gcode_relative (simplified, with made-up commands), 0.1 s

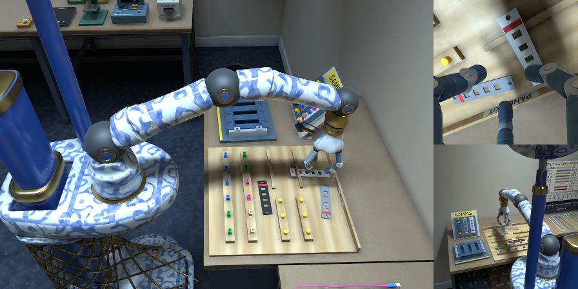R 662 67 96, -10 -1 -99, 85 52 -9, 48, tips 0 -32 146, 28 16 147, -28 16 146. Base. Camera 349 -694 962, 0 70 -71, 100 -1 -1

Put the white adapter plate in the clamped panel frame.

G91 G1 X1.9 Y2.1 Z-3.6 A0.0 B0.0 C0.0 S47.8
